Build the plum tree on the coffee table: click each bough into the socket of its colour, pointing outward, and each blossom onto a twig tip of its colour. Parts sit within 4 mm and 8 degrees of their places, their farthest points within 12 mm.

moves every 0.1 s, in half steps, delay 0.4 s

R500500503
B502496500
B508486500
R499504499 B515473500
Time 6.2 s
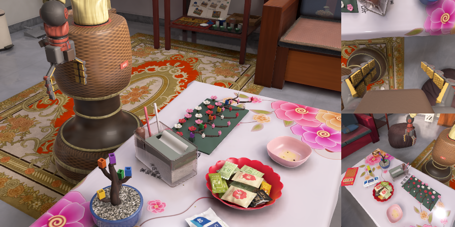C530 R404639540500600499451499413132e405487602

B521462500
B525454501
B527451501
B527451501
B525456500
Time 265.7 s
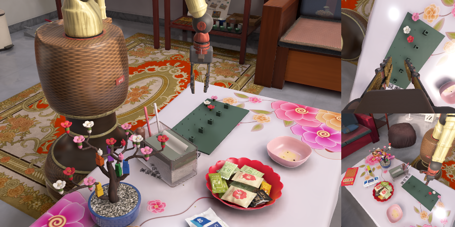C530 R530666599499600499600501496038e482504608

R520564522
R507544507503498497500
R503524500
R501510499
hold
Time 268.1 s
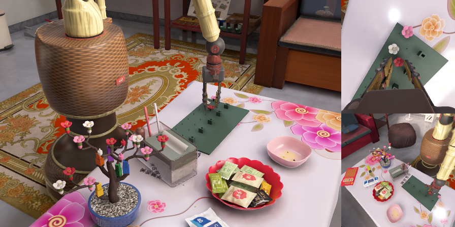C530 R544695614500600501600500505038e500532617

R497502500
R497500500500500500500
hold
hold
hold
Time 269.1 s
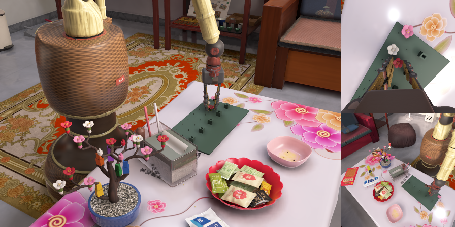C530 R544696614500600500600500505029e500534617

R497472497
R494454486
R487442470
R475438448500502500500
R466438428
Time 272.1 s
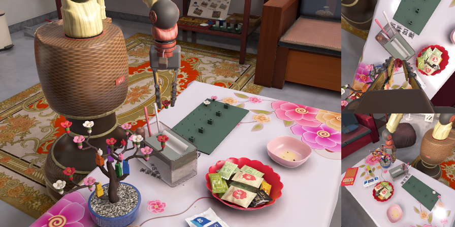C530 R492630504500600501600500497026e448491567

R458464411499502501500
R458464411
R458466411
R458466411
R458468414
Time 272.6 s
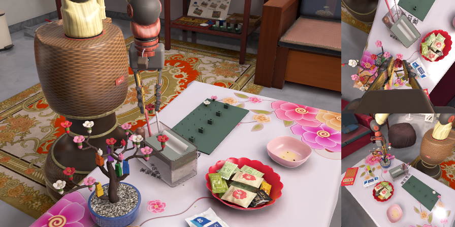C530 R480619479501600501600499496026e441493558

R464476426497502500500
R471484441
R481498462
R491508480500500500500
R497510494
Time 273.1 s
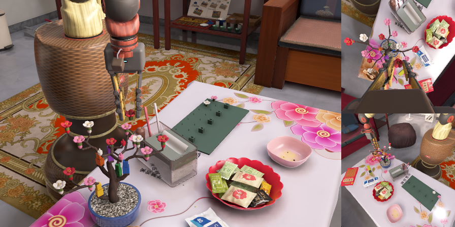C530 R469610455500600501600500495026e436500546

R499504501
hold
hold
hold
hold
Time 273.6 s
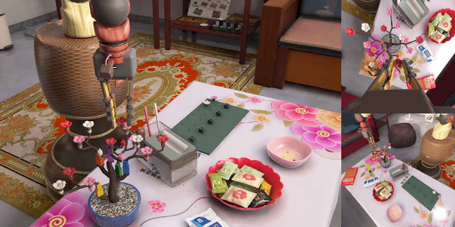C530 R465610447500600501600500494026e434505540

hold
hold
R500500506
hold
hold
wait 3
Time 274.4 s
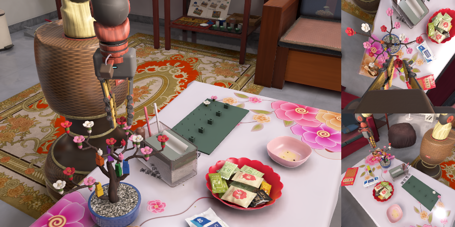C530 R465610448500600500600500494026e434505540

hold
R497512503
R496526504
R496538504
R497542503
R497536503
R497526503
R499522504
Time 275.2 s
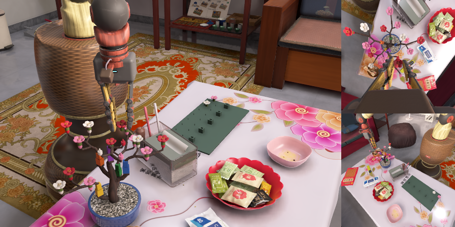C530 R465614448500600501600500494026e434506540

R499524504500500500504
R499520504
R497522506500500500504
R497524506
hold
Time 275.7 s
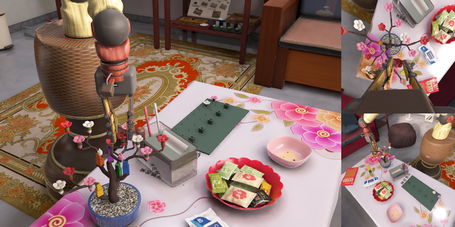C530 R465622448500600500600500494028e434509538

R497516506
R499508504
R497500503
R499494501
R499492501
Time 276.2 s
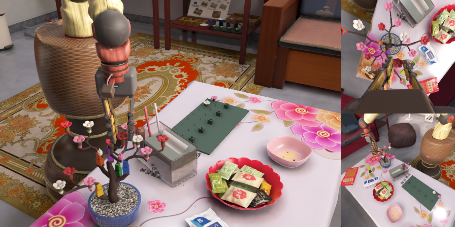C530 R465622448500600500600500494029e435510537

hold
R500492503499500499500
hold
hold
hold
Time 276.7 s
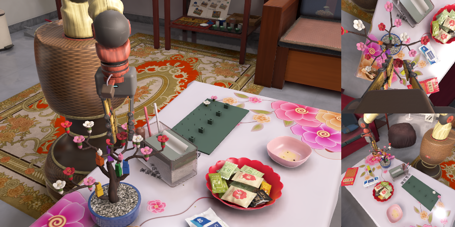C530 R465622448500600501600500494029e435510538

hold
R499494501500500500510
R499494501500500500509
hold
R500496503
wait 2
R499502504
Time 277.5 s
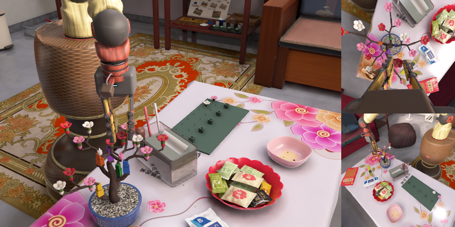C530 R465622448500600500600500494029e434509538

R500490503
R500476506
R505468518
R513474538
R526488565500502500500
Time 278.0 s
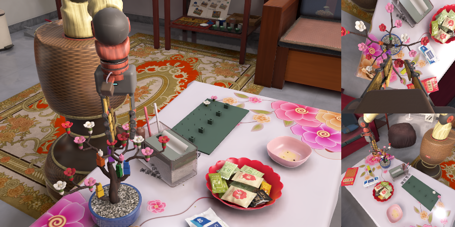C530 R465621448500600500600500494039e434509538

R537502586
R540514597500502500500
R540520600500502500500
R538526601501502501500
R538528598501502501500
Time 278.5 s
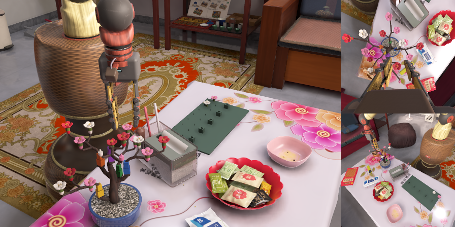C530 R468615455500600500600500494039e435502544

R540530597500504500500
R541530598
R540532600501502499500
R538534598
R538534596503502500500
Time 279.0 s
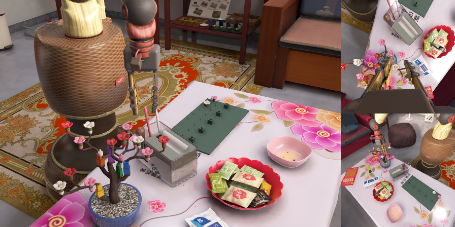C530 R479621482500600500600500492039e440493558

R540534597
R538536598500502500500
R540536597500504500500
R538538596
R538538596501502499500
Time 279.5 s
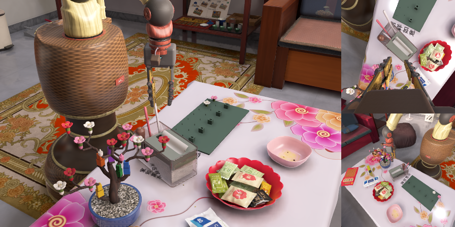C530 R490630508500600500599500489039e446489569

R537538597
R538538596501502499500
R537540594
R538542593501502499500
R538542593501502499500
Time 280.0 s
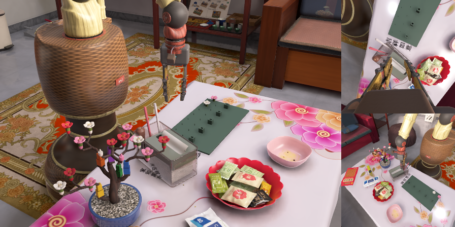C530 R502640534499600500599501487039e455490579

R537542594501502499500
R538540593501502499500
R538542593501502499500
R538544593501502499500
R538544590501502499500
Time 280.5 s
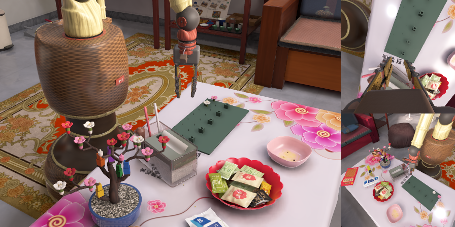C530 R513651560500600500599500485039e466494589

R538546590501502499500
R538546590501502499500
R537548589501502499500
R537550589501502499500
R537552589501502499500
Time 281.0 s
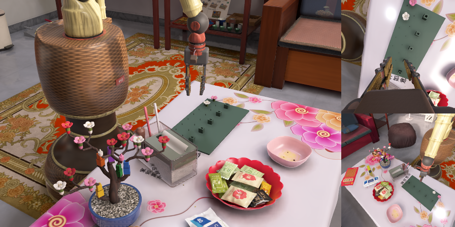C530 R523662586499600499599501483039e478502601

R537554586501502499500
R532556576501502499500
R526556562
R516548535
R507536513503502497500
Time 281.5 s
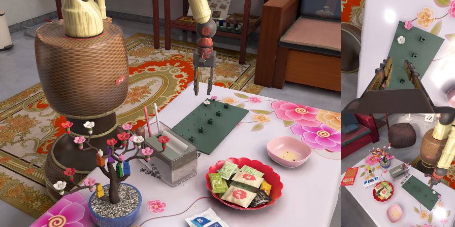C530 R534675611499600499598501481039e489513616

R501522501
hold
hold
Re511498503
R499502499
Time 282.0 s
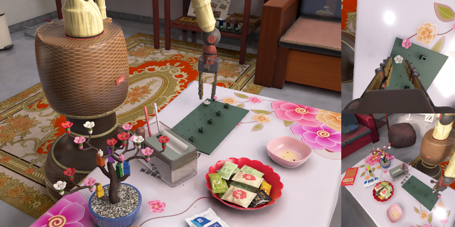C530 R540688624499600500598501480039e497526625

hold
hold
hold
R499500499
R497500497
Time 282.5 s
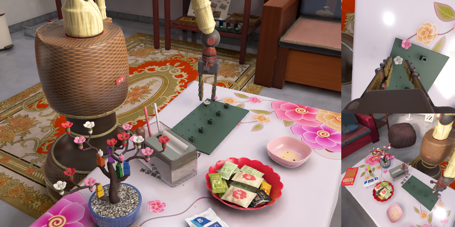C530 R540689624500600500598500479039e498526625

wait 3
R499508501
R499516501
R499524501
R499528501
R497526500
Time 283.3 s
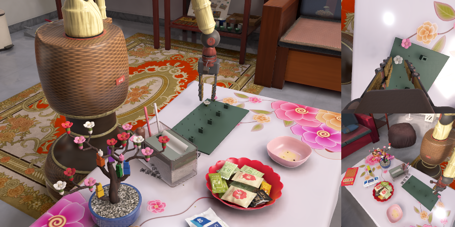C530 R540689624500600500598500479039e498526624

R499518499
hold
hold
R500500500499500499485
hold
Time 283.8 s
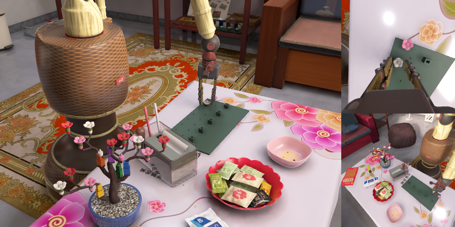C530 R540695624500600500598500479039e500531625

R497500500500500500500
R497500500
hold
hold
hold
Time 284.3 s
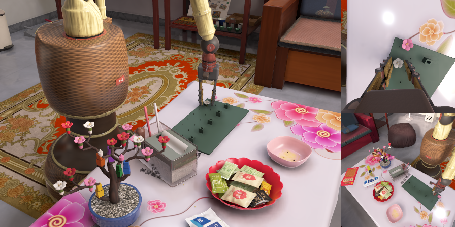C530 R540696624500600500598500479039e500532625

hold
hold
hold
R500486500500500500496
R499470496
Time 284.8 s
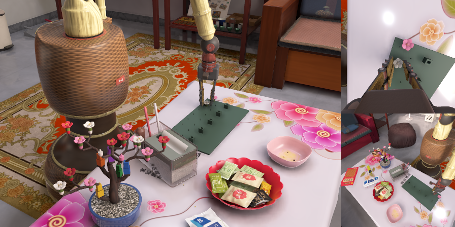C530 R540696624500600500598500479028e500532625

R491450483
R481440465
R472436442
R464440423
R459444413
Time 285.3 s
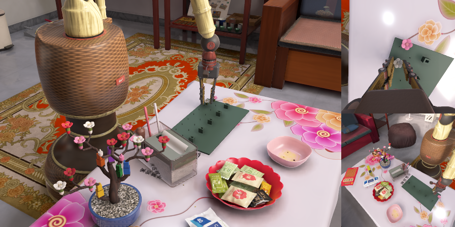C530 R540693624500600500598500479027e499529625

R458446411
R458450411
R456452410
R456454407
R456456407
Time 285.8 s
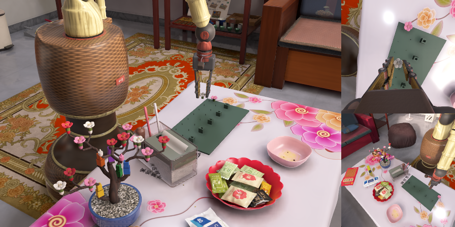C530 R532677608501600500598499479027e489513613

R456458407
R456458404
R456458404
R455460406
R456460404
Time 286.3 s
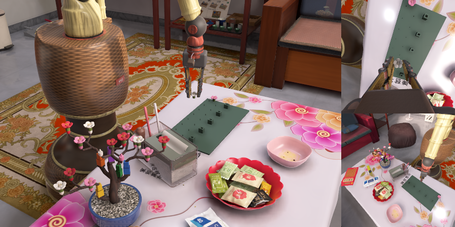C530 R520663583501600500598499479027e477502599

R456460404500500500500
R456460404
R453462404
R456462404
R458462403
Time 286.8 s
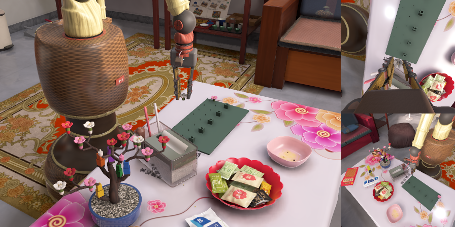C530 R508651557500600500598500479027e464494586

R456464404
R456464404
R455464406
R456464404
R456464404
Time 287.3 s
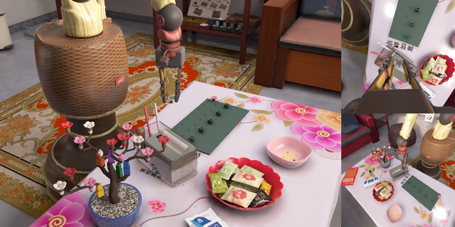C530 R496640531501600501598499479027e452489576

R456464404
R455464406
R455464406
R456464407
R456464407
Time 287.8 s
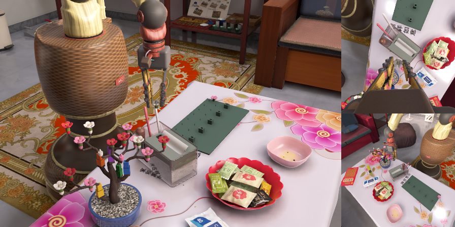C530 R484630505501600501598500479027e443489567

R455466406
R455468406
R455466406
R455466406
R455468406499500499500
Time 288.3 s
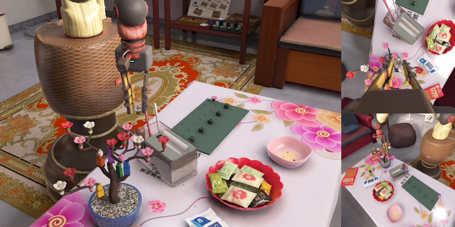C530 R471620479500600501598500479027e436492556

R456472407
R461476417
R468484433
R478496456
R487508476
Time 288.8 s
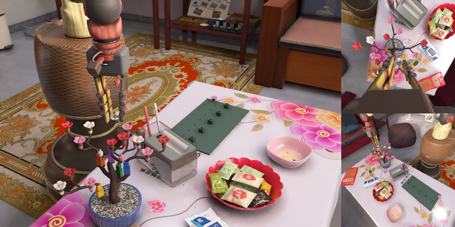C530 R459611452500600501598500479027e430500543

R496508493
R500504500
R500500503
hold
hold
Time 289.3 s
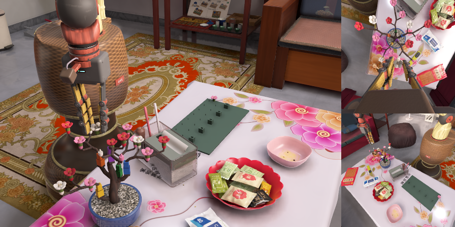C530 R451608436500600501598500479027e427510534

hold
hold
hold
R500500506
hold
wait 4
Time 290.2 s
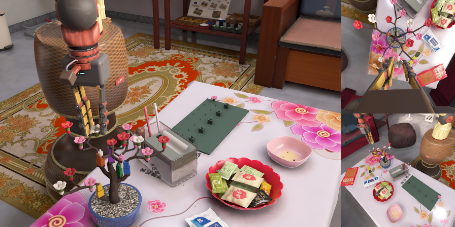C530 R451608436500600500598500479027e427510534

hold
R501512501
R503528500
R501542499
R501544499
R500538503
R500528503
R499522504
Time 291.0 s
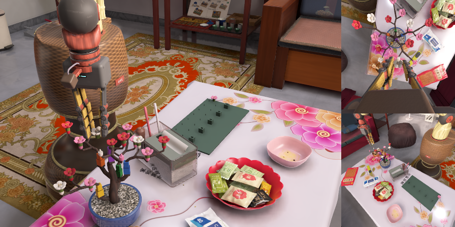C530 R451611436500600501598500479027e428512533

R497524506500498500504
R497522506
R497526509500500500500
R497528509500500500504
hold
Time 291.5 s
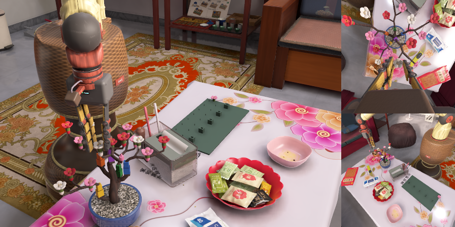C530 R452620435500600500598500479028e428516531

R499520507
R497512506
R499504504
R499498504
R499496504
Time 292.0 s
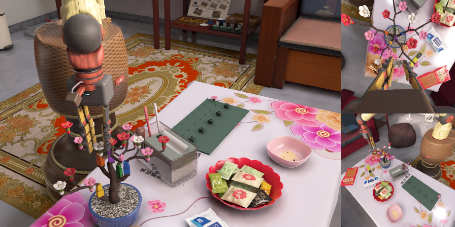C530 R452621435500600499598500479029e428517531

hold
hold
R499496501500500500510
R499496501500500500509
hold
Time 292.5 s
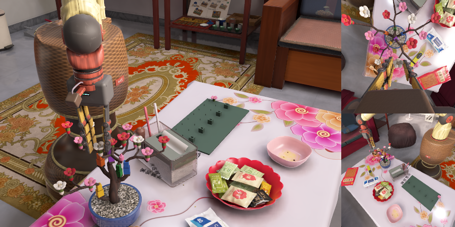C530 R452621435500600500598500479029e428516531

hold
hold
hold
R500494503
R500480503
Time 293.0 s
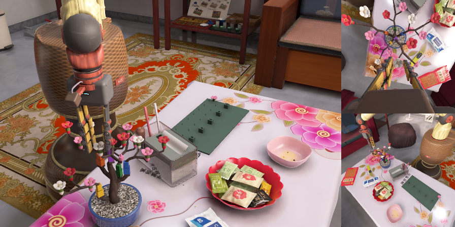C530 R452620435500600500598500479035e428516531

R503470511
R510470527
R523480551
R534492574
R541502590
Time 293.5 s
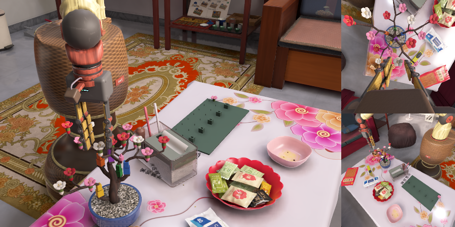C530 R452617435500600500598500479039e428515531

R545508597
R544514598
R544520598503498500500
R545522597
R545522597
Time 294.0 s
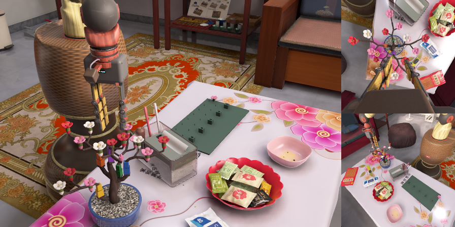C530 R460614453500600499598500479039e431503542

R544522596
R542524597
R542526597
R544528596500498500500
R544528596
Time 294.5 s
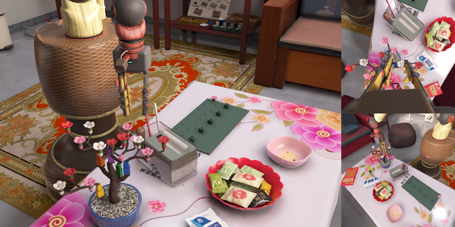C530 R473620479500600500598500480039e436493555

R544528596
R544528596
R544530596
R544530593
R542530594
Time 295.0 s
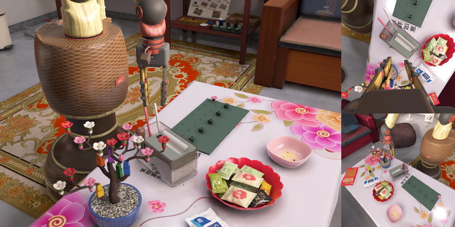C530 R485627505500600499598500481039e443488567

R542530594
R544530593501498499500
R542534594
R544534593
R542534594
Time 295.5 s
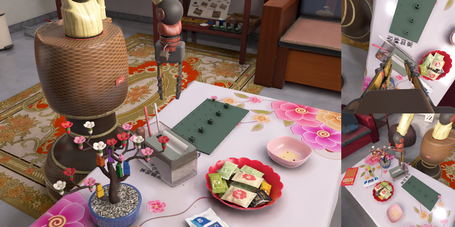C530 R498635530500600499598500481039e450487577

R542534594
R542534591
R544534590500498500500
R544536590
R542538591
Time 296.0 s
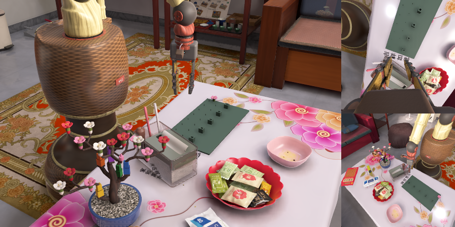C530 R510644556500600500598500482039e460490587

R542538591
R542536591
R542538589
R542540589
R542540589
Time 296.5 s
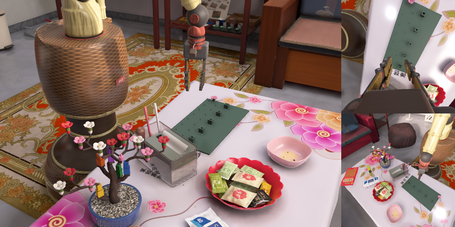C530 R522654581499600499599500483039e472496599

R541542587501498499500
R541544587
R542546586
R542550586
R541554584
